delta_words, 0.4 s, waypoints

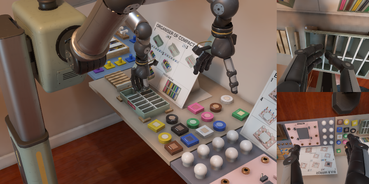R 225 595 980, 0 100 0, -53 0 85, 126, tips 0 -75 145, 23 74 147, 0 74 147, -23 74 147. L -19 956 1498, -6 99 10, 54 12 -83, 4, tips 0 14 143, 23 -8 146, 0 -8 146, -23 -8 146. Base. Camera 1020, -2 55 84, 100 3 0

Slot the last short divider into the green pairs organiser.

R right 0i500500500m500500500r500500500 L left 42 up 9 away 107 tipnear 8 tipright 5 open 5t500501501i500495501m500496501r500495501 B500500500
